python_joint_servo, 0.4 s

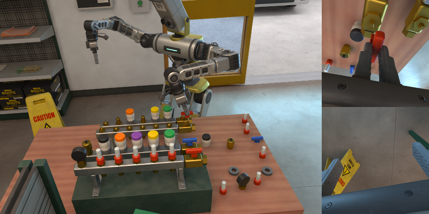R joints 17 103 1 109 -72 103 -121, 321 -440 1099, 0 0 -100, 65 76 0, 110. L joints 111 46 -109 87 -79 105 -11, 452 309 1029, -21 24 -95, -76 -65 1, 12. Torso joints 413. Base. Camera 1384 872 1759, -67 -51 -54, -58 81 -5
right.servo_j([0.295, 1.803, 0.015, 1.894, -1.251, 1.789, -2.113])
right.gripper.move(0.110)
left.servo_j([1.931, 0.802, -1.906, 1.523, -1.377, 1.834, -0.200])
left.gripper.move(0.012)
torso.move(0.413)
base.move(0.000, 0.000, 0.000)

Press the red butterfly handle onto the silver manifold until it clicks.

right.servo_j([0.297, 1.801, 0.012, 1.894, -1.252, 1.789, -2.114])
left.servo_j([1.899, 0.763, -1.913, 1.459, -1.401, 1.804, -0.260])
left.gripper.move(0.000)
